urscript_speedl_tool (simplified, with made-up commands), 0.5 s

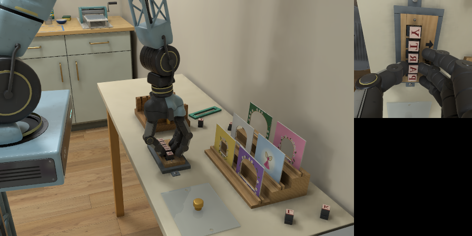R -25 528 903, 7 100 2, 94 -7 35, 13, tips 0 -19 177, 30 24 178, 0 17 179, -30 24 178. Camera 1378, 0 43 90, 100 -1 0

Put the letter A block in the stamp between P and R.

speedl(in_tool([0.000, 0.000, 0.000, 0.00, 0.00, 0.00]), a=5)
rq_move(202)
set_thumb([0.000, -0.045, 0.001])
set_index([0.000, 0.000, 0.000])
set_middle([0.000, 0.045, 0.007])
set_ring([0.000, 0.000, 0.000])
